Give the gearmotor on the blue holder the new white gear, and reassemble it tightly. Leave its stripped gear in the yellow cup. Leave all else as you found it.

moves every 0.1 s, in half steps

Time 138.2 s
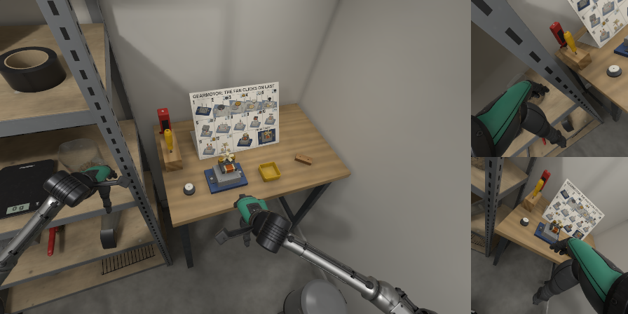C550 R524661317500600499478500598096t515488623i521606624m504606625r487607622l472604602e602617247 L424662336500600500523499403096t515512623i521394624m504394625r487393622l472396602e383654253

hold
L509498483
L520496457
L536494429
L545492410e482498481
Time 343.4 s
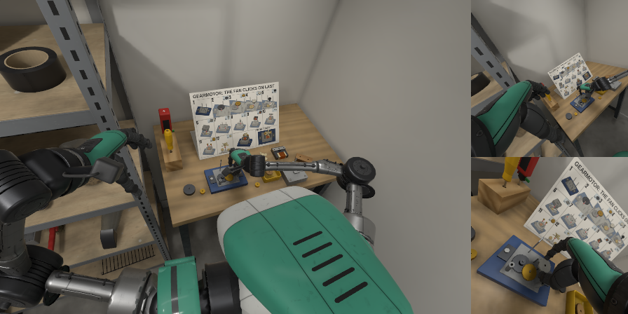C550 R521696391496599511464488593053t520528625i523569627m504623622r486621616l467615595e618648359 L464599318533592521505520402090t515506624i521401625m504400625r488400622l472400605e413636273

hold
R501500499501502499500
hold
R501500499500500500500
R503500500
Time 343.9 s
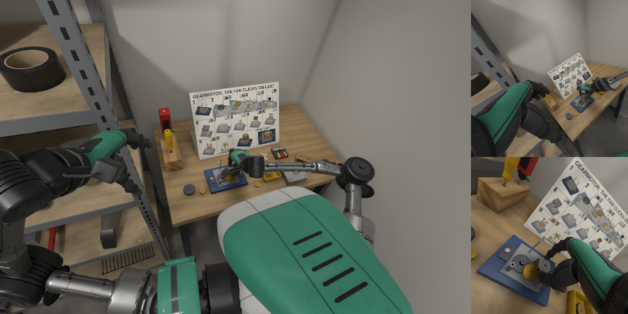C550 R521697391497599511465488593053t520528625i523569627m504623622r486621616l467615595e617648359 L464599318533592521505520402090t515506624i521401625m504400625r488400622l472400605e413636273

hold
R501500501
hold
R499502501
hold
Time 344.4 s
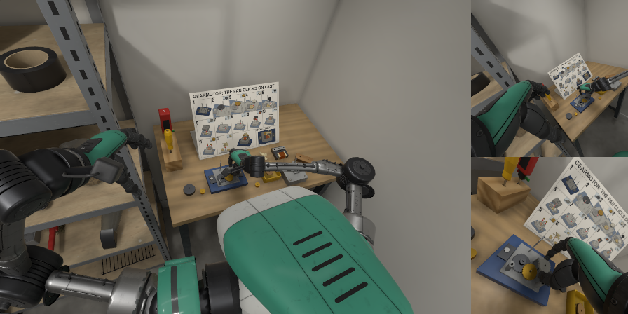C550 R521697391496599511465488593053t520528625i523569627m504623622r486621616l467615595e617648359 L464599318533592521505520402090t515506624i521401625m504400625r488400622l472400605e413636273

R499502499
hold
hold
R500500500
hold
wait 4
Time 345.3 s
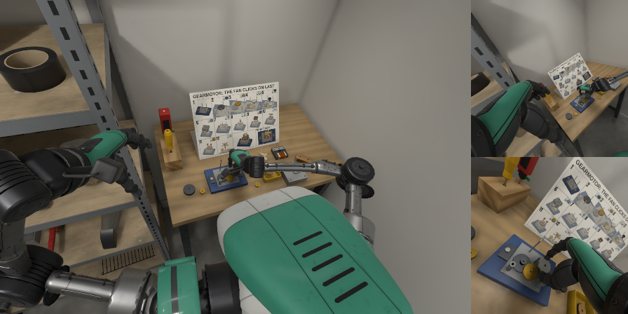C550 R521697391496599511465488593053t521528625i523569627m504623622r486621616l467615595e617648359 L464599318533592521505520402090t515506624i521401625m504400625r488400622l472400605e413636273

R500504500
R500506500
hold
hold
R500500500
hold
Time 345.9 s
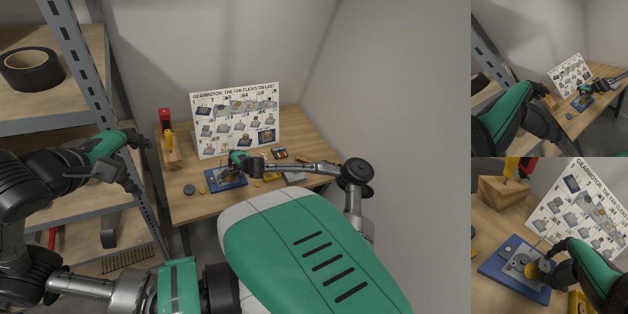C550 R521698391496599511465488593053t521528625i523569627m504623622r486621616l467615595e617649359 L464599318533592521505520402090t515506624i521401625m504400625r488400622l472400605e413636273

hold
R500506500
R500512500
R500516500
R500514500
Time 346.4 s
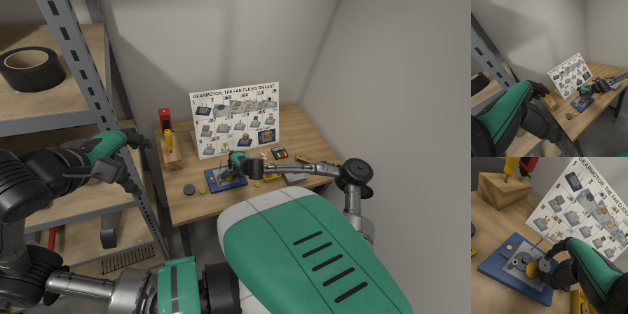C550 R521700391496599511464488593053t520528625i523569627m504623622r486621616l467615595e617650359 L464599318533592521505520402090t515506624i521401625m504400625r488400622l472400605e413636273

R500510500
Rt501499500
Rt501497500
Rt502496500
Rt504493500i500502500
